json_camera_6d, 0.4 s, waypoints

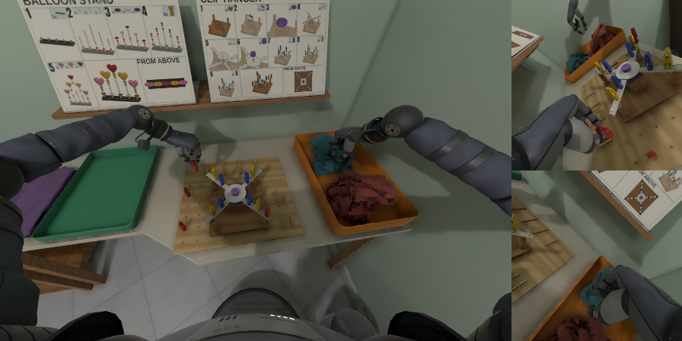R 287 -55 600, 0 66 75, -32 -72 62, 8, tips 15 31 125, 16 63 126, 6 44 74, -10 40 66, -21 39 60. L -240 -36 661, 0 65 76, -98 15 -13, 0, tips 15 -35 124, 16 -56 125, 6 -44 66, -10 -40 59, -21 -40 53. Base. Head 0 49. Camera 638, 0 -66 -75
{"right": {"position": [0.287, -0.055, 0.600], "rotation": [-0.949, 0.237, -0.209, -0.315, -0.715, 0.623], "gripper": 0.008, "thumb": [0.015, 0.031, 0.125], "index": [0.016, 0.063, 0.126], "middle": [0.006, 0.044, 0.074], "ring": [-0.010, 0.040, 0.066], "little": [-0.021, 0.039, 0.060]}, "left": {"position": [-0.240, -0.036, 0.661], "rotation": [0.199, 0.741, -0.641, -0.980, 0.153, -0.128], "gripper": 0.000, "thumb": [0.015, -0.035, 0.124], "index": [0.016, -0.056, 0.125], "middle": [0.006, -0.044, 0.066], "ring": [-0.010, -0.040, 0.059], "little": [-0.021, -0.040, 0.053]}, "base": [0.000, 0.000, 0.000], "head": [0.000, 0.853]}

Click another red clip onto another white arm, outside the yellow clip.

{"right": {"position": [0.287, -0.054, 0.601], "rotation": [-0.949, 0.237, -0.209, -0.316, -0.715, 0.623], "gripper": 0.007, "thumb": [0.015, 0.031, 0.125], "index": [0.016, 0.063, 0.126], "middle": [0.006, 0.044, 0.074], "ring": [-0.010, 0.040, 0.066], "little": [-0.021, 0.039, 0.060]}, "left": {"position": [-0.150, -0.059, 0.634], "rotation": [0.452, 0.672, -0.587, -0.892, 0.340, -0.298], "gripper": 0.000, "thumb": [0.016, -0.049, 0.120], "index": [0.018, -0.043, 0.121], "middle": [0.006, -0.044, 0.064], "ring": [-0.010, -0.041, 0.058], "little": [-0.021, -0.041, 0.051]}, "base": [0.000, 0.000, 0.000], "head": [0.000, 0.853]}
